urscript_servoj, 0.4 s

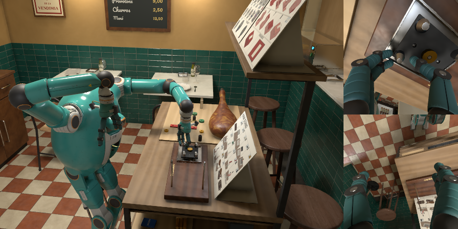R joints 15 130 23 113 137 -94 -53, 300 -321 1194, 0 0 -100, 0 100 0, 126, tips 0 -75 146, 12 74 147, -12 74 147. L joints 95 43 -74 83 -87 90 12, 514 93 951, -3 1 -100, 67 -74 -3, 32, tips 0 26 145, 12 -24 146, -12 -22 147. Torso joints 473. Base. Camera 861 -1221 1767, -28 86 -42, 95 31 1
servoj([0.2582, 2.2730, 0.4019, 1.9797, 2.3870, -1.6416, -0.9300]) # right
rq_move(0) # right
set_thumb([0.000, -0.075, 0.146]) # right
set_index([0.012, 0.074, 0.147]) # right
set_middle([-0.012, 0.074, 0.147]) # right
servoj([1.6511, 0.7420, -1.2863, 1.4471, -1.5250, 1.5658, 0.2175]) # left
rq_move(190) # left
set_thumb([0.000, 0.026, 0.145]) # left
set_index([0.012, -0.024, 0.146]) # left
set_middle([-0.012, -0.022, 0.147]) # left
set_torso([0.473])
set_base([0.000, 0.000, 0.0000])

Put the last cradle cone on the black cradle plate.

servoj([0.2586, 2.2754, 0.4035, 1.9803, 2.3889, -1.6413, -0.9285]) # right
servoj([1.6987, 0.8173, -1.2484, 1.4664, -1.4700, 1.6374, 0.1651]) # left
rq_move(188) # left
set_thumb([0.000, 0.026, 0.146]) # left
set_index([0.012, -0.023, 0.146]) # left
set_middle([-0.012, -0.024, 0.146]) # left
